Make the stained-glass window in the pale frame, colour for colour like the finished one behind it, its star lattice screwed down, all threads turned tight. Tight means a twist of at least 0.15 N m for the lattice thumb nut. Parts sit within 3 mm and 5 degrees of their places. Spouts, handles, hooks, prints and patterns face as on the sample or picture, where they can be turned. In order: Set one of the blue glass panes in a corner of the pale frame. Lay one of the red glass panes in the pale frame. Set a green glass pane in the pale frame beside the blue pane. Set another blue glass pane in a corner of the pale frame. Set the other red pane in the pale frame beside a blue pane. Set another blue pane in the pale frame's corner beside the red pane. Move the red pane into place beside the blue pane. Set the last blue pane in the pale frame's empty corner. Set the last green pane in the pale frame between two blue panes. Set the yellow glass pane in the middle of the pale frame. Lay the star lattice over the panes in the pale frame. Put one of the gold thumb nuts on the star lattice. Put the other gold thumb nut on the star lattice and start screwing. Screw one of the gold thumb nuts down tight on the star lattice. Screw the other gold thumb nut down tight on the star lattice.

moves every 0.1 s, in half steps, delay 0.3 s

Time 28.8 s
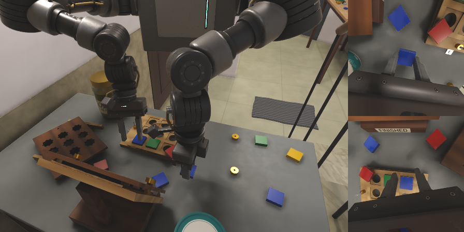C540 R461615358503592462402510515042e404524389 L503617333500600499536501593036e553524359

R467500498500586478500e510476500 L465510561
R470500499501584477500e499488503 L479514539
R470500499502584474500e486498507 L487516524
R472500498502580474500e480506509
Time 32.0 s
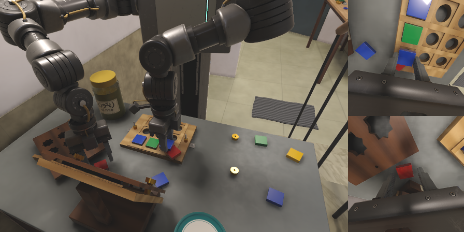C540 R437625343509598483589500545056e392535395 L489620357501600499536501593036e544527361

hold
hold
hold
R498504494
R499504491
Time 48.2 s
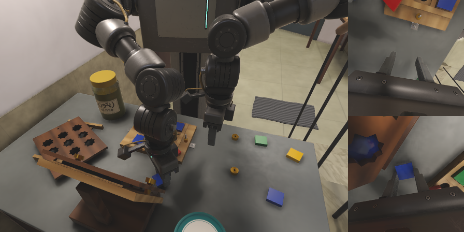C540 R486625331500600500452500588037e454532379 L524610354500600500536500593048e579515359

R480478604502470499500e425456511
R480490611502470499500e429464513
R480496611502470499500
R480500611500470500500
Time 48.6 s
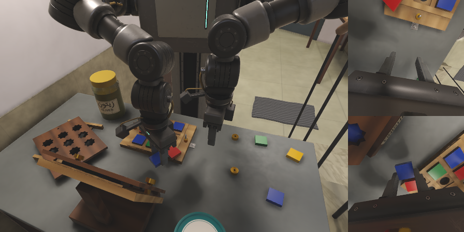C540 R483617345500600499438501579037e442522379 L524610354500600500536500593048e579515359

R480502611501470502500
R480504611503470501500
R483504605503470501500e480492506
R484506589502472499500e486494505
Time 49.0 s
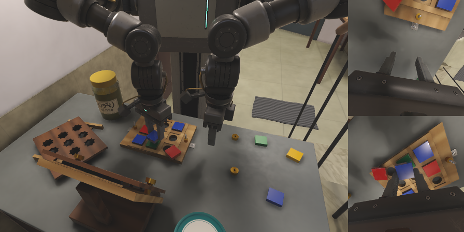C540 R480616364500600499425501566037e429516382 L524610354500600500536500593048e579515359

R487508572500472500500
R491512550501476502500
R493516529501480502500
R497512514
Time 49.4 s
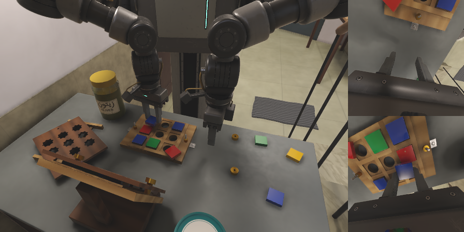C540 R476617386501600499412501547037e424515383 L524610354500600500536500593048e579515359

R501504504500496500500
R501500502
hold
hold
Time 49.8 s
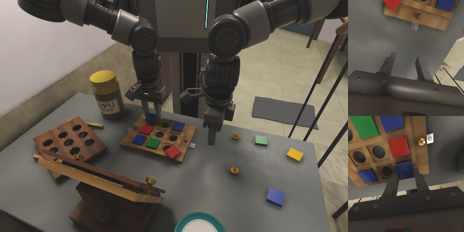C540 R475620392500600500407500537037e424516383 L524610354500600500536500593048e579515359

R500506500 L484502499500512500500
R500514500 L463504496500524500500
R500516500 L438508495500532500500
R499516498 L421512492500532500500
R499512498 L414514492500530500500
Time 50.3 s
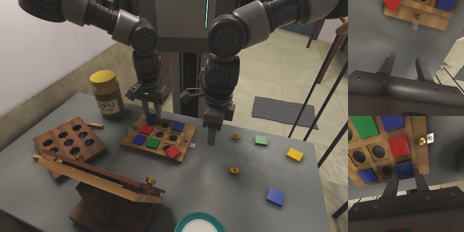C540 R475620392500600500407500536037e425517383 L523610354500600500538500592048e578515359

R500510500 L414514492498530501500
R501506502 L422510493498530501500
L435508494498530501500
L452506494500530500500
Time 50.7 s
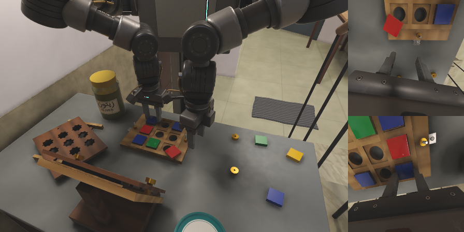C540 R475623392500600500407500536037e425520382 L509612352500600500557500582048e564517358

L469506497500528500500e465498510
L484502499500518500500e485494506
L494500499e495492503
L499498498501502502500e503494501
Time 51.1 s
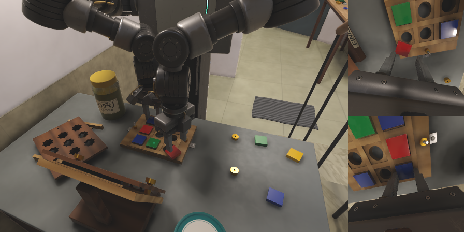C540 R475624392500600499407500536037e425520382 L495614351500600500573500568048e550519361

Le502502499
L502500499
hold
hold
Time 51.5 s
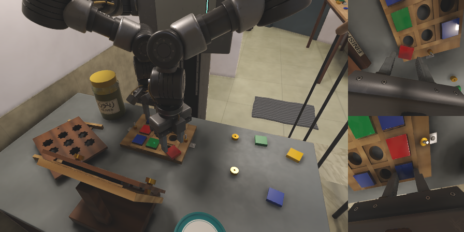C540 R475624392500600499407500536037e425520382 L493615351500600500579500562048e547518362

R500500500
hold
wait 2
R500500500500500500512 L500500500500500500493
hold
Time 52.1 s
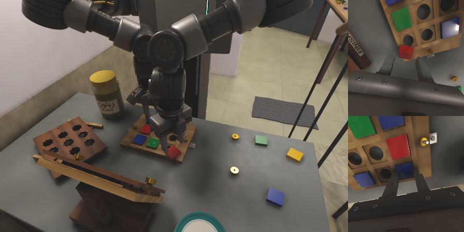C540 R475624392500600500407500536037e425520382 L493615351500600500579500561048e548518361

hold
hold
hold
hold
R500480500 L499518503
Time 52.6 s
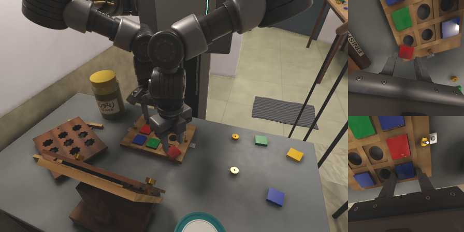C540 R475624392500600500407500536049e425520382 L493615351500600500579500561041e548518361

R498456501 L499538503
R497424499 L499542503
R496402501 L500532500497500499500
R489386498e473402541 L500518500
R477388499e462404551
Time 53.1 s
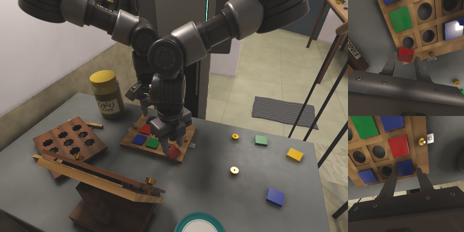C540 R475618392500600500407500536049e424517383 L493619351500600501579500561041e547521361

R458400495e438418558
R437420493e423442561
R424452492e420472553
R424482492e426496541
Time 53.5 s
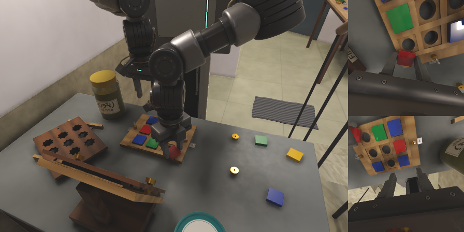C540 R471596391500600499407500536049e419498390 L493623351500600499579500561041e547524361

R439498493e445506529
R458502495e462506519
R481500496e482502510
R494500499e494500502
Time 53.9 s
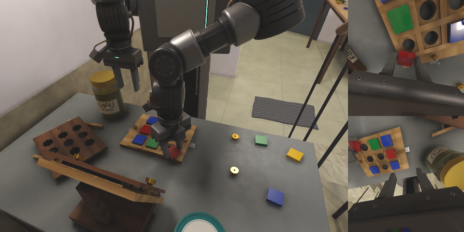C540 R458587390500600499407501536049e404491401 L493623351500600499579500561041e547524361

R500500500
hold
hold
L500500500500500500460
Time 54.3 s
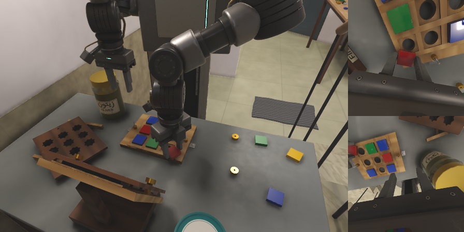C540 R453587389500600500407500536049e398492404 L493622351500600499579500561041e547524361

L500500500500500500460
L500500500500500500462
hold
L501492502500498500500
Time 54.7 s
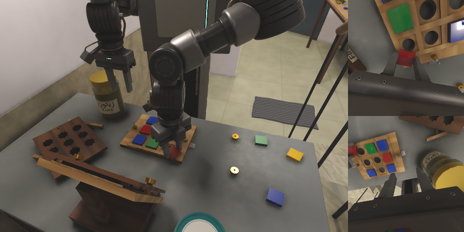C540 R453587389500600500407500536049e399492404 L493623351500600499579500561037e547524361

L501476504500492500500
L500466517500482500500
L500468539500472500500
L500480556500466500500
L501490560500462500500
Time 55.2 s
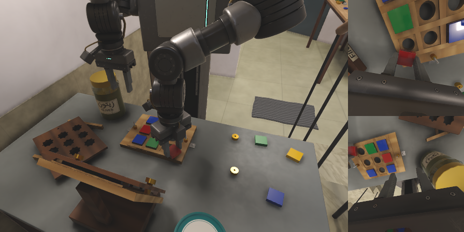C540 R453588389500600500407500536049e399492404 L493621351500600499578500563036e547523361

L500500556503462501500
L500506549503462501500e497510499
L500512534502464499500e493512500
L500516522500470500500e493514500
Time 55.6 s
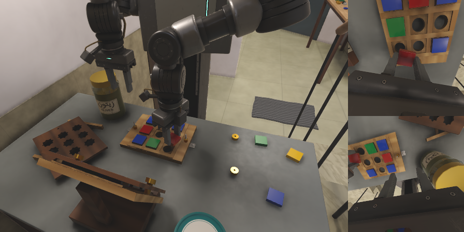C540 R453587389500600500407500536049e399492404 L493616361500600499562501579036e549521361

L500514510500480500500
L501508504500490500500
hold
hold
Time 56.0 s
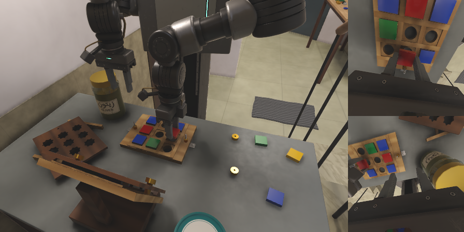C540 R453587389500600500407500536049e399492404 L493618368500600500540500592036e548524360

hold
L500506500
L502512499
L502516499
L500514500
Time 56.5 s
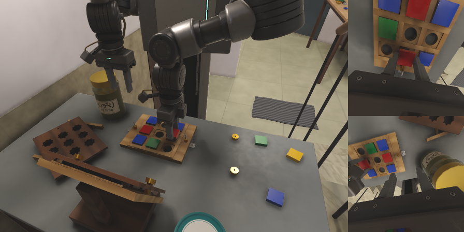C540 R453587389500600500407500536049e399492404 L493619369500600500536500593036e548525360

L498514501
L498510501
L500508500
hold
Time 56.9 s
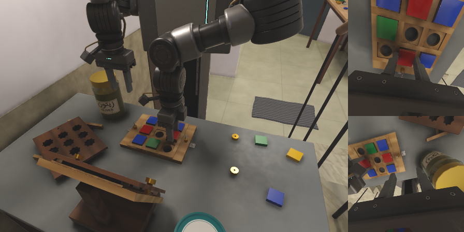C540 R453587389500600500407500536049e399492404 L493622369500600500536500593036e547527360

hold
hold
L500500500500500500510
L500500500500500500505
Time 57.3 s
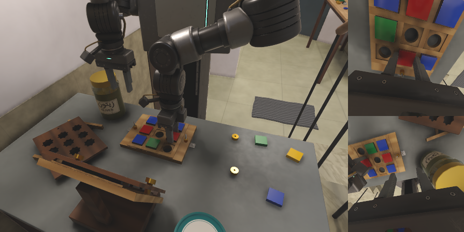C540 R453587389500600500407500536049e399492404 L493624369500600500536500593036e547528360

hold
hold
hold
hold
hold
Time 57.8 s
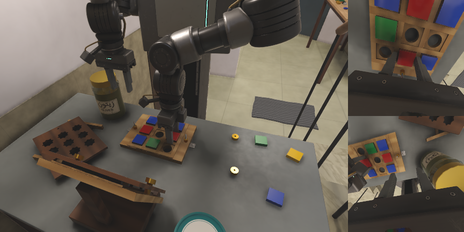C540 R453588389500600500407500536049e399492404 L493624369500600500536500593041e547528360

hold
L502482499
L509466496
L540464484
L574478473500502500500
L595490461
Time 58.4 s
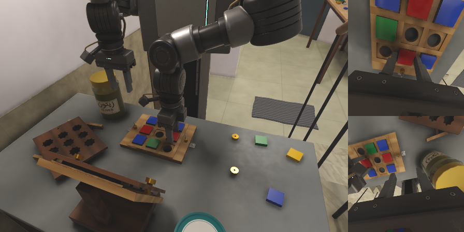C540 R453588389500600500407500536049e399492404 L493621368500600500536500593041e547528360

L604496457500504500500e600488489
L602500454500504500500e599488495
L598500449500506500500
L595500441502506499500
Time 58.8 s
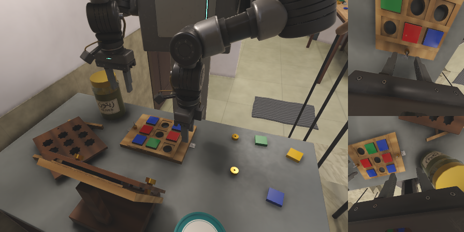C540 R453587389500600500407500536049e399492404 L508617362500600500537501593041e561523358

L592498433502506499500
L585500426500506500500
L578500424500508500500
L575500419499508498500e540494509
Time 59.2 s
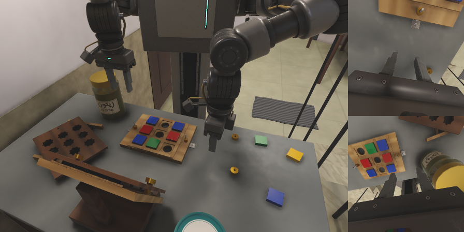C540 R453587389500600500407500536049e399492404 L528617351500600500541500591041e580522357

L573500415499506498500e529494507
L567500417497506499500e521498505
L563502419498506501500e514504503
L556504430e506504501
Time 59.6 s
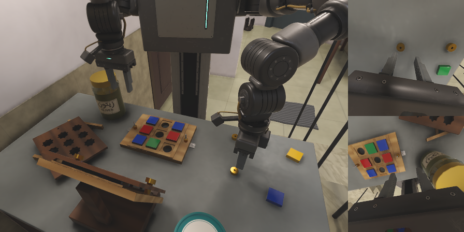C540 R453587389500600500407500536049e399492404 L544617335500600500546500589041e593521359

L547504441500504500500e496506498
L533508460
L521508474499502498500
L511506488
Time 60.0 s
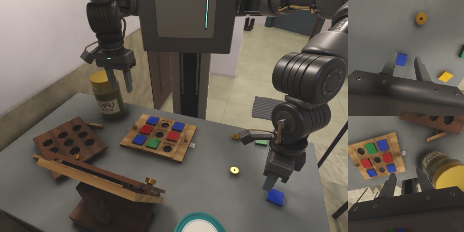C540 R453587389500600500407500536049e399492404 L556618320499600500549500587041e596522360

hold
hold
hold
L500500500
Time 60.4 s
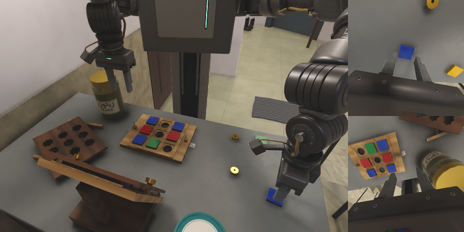C540 R453587389500600500407500536049e399492404 L560619315500600500550500587041e595523359

L500510500500500500514
L500528500
L500540500
L500540500
L500526500
hold
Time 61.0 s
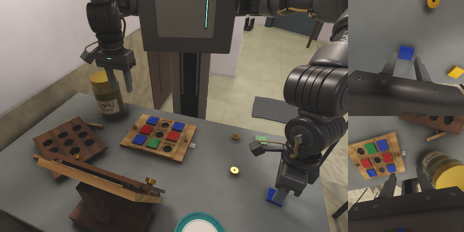C540 R453587389500600500407500536049e399492404 L560621315500600500550500587047e595525359

hold
hold
hold
L500500500500500500460
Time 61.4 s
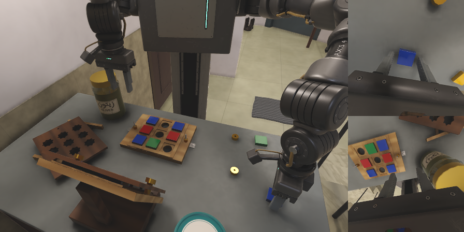C540 R453587389500600500407500536049e399492404 L560627315500600500550500587055e594529358

L500500500500500500460
L500500500500500500460
L501500502500500500460
L501500502500500500462
L500500500
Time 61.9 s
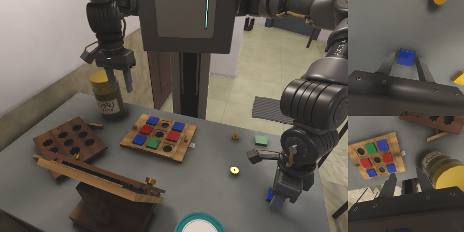C540 R453587389500600500407500536049e399492404 L560627315500600500550500587044e594529358

L500496500
L498482501
L491464504
L468452517
L444452534500498500500
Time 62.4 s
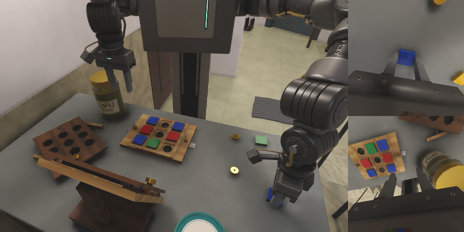C540 R453587389500600500407500536049e399492404 L560627315500600500550500587036e594529358

L423464546
L412478552500496500500e458480495
L404490555500494500500
L404496555500494500500
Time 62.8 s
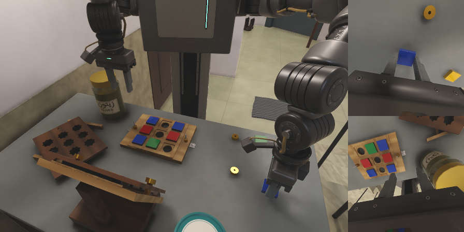C540 R453587389500600500407500536049e399492404 L554619319500600500550501587036e593523359

L407500555503494501500
L405500556501494502500
L405500556500492500500
L405500556500492500500
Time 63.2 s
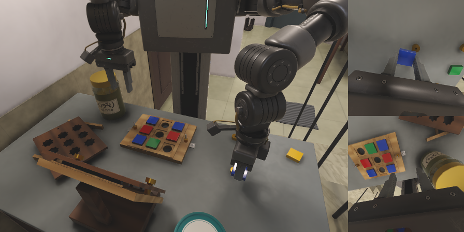C540 R453587389500600500407500536049e399492404 L538616328500600499547501588036e584521358

L404500555500492500500e422502503
L406500553500494500500e420502507
L407500552501494502500e419506510
L413502551e421506513
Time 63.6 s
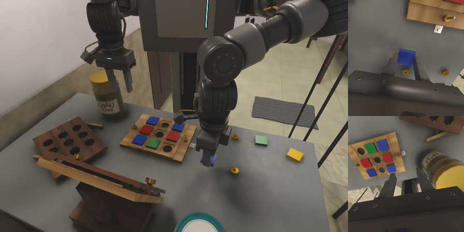C540 R453587389500600500407500536049e399492404 L517616341500600500542500591036e570523357

L426504544500496500500e431508514
L437508536500496500500
L458512524
L478516513
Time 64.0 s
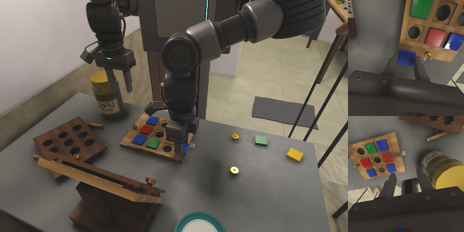C540 R453587389500600500407500536049e399492404 L498616351500600500538500592036e554524359

L492512506
hold
hold
hold
